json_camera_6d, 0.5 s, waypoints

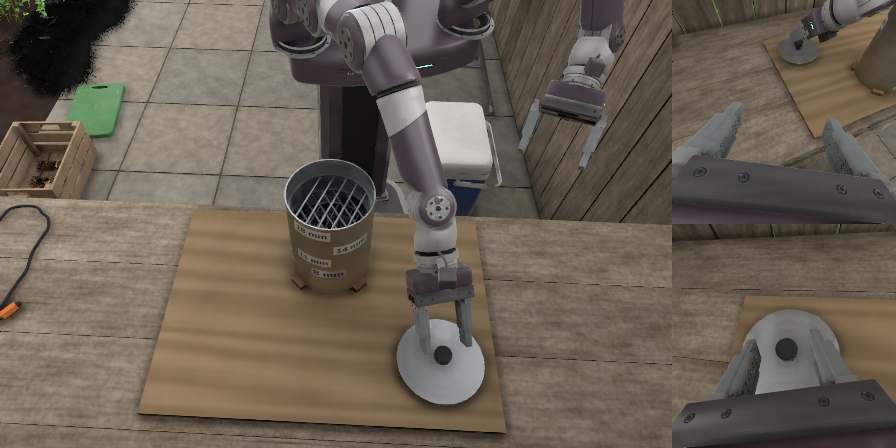R 178 191 775, 14 98 15, -98 16 -13, 58. L 389 -126 855, -36 93 4, -85 -35 41, 94. Camera 826, 1 -58 -81
{"right": {"position": [0.178, 0.191, 0.775], "rotation": [0.148, 0.134, -0.980, -0.979, 0.159, -0.126], "gripper": 0.058}, "left": {"position": [0.389, -0.126, 0.855], "rotation": [-0.390, -0.118, -0.913, -0.845, -0.347, 0.406], "gripper": 0.094}}

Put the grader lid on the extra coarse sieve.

{"right": {"position": [0.181, 0.215, 0.796], "rotation": [0.146, 0.129, -0.981, -0.979, 0.160, -0.125], "gripper": 0.058}, "left": {"position": [0.388, -0.126, 0.855], "rotation": [-0.390, -0.118, -0.913, -0.845, -0.347, 0.406], "gripper": 0.094}}
